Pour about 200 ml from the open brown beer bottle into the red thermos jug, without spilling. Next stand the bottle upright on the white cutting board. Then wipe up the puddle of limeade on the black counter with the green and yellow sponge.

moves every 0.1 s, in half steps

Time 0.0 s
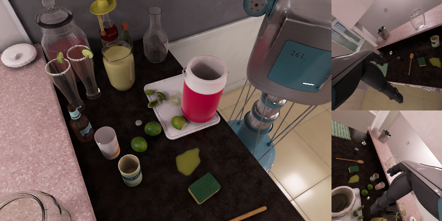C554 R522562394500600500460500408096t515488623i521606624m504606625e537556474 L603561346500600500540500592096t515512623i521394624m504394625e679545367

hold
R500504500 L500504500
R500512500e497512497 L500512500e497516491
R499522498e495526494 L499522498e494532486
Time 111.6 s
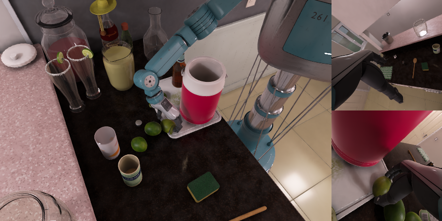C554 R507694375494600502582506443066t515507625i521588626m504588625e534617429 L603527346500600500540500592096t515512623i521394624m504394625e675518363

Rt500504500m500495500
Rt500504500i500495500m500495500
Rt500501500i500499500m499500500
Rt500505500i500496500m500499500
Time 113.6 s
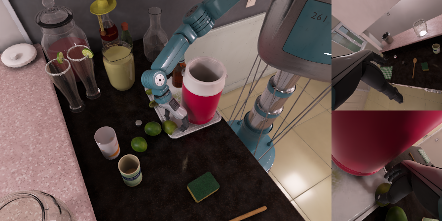C554 R514694375494600502582506443054t515512625i521582625m504581625e533621439 L603527346500600500540500592096t515512623i521394624m504394625e675518363

hold
hold
hold
hold
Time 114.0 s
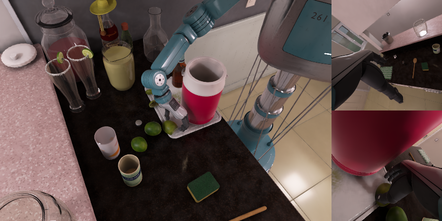C554 R514694375494600502582506443054t515512625i521582625m504581625e533621439 L603527346500600500540500592096t515512623i521394624m504394625e675518363

hold
hold
hold
hold
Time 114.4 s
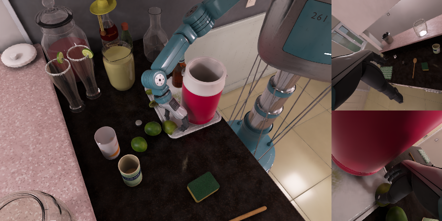C554 R514694375494600502582506443054t515512625i521582625m504581625e533621439 L603527346500600500540500592096t515512623i521394624m504394625e675518363

hold
hold
hold
hold
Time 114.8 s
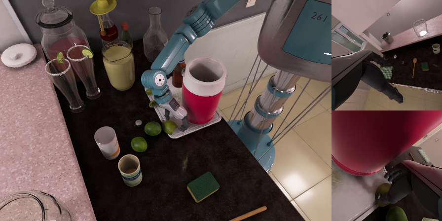C554 R514694375494600502582506443054t515512625i521582625m504581625e533621439 L603527346500600500540500592096t515512623i521394624m504394625e675518363

hold
hold
hold
hold
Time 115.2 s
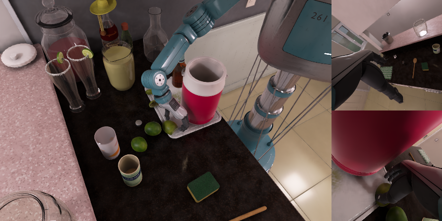C554 R514694375494600502582506443054t515512625i521582625m504581625e533621439 L603527346500600500540500592096t515512623i521394624m504394625e675518363

hold
hold
hold
hold
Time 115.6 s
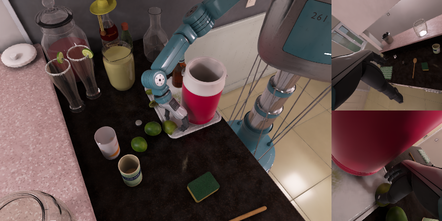C554 R514694375494600502582506443054t515512625i521582625m504581625e533621439 L603527346500600500540500592096t515512623i521394624m504394625e675518363

hold
hold
hold
hold
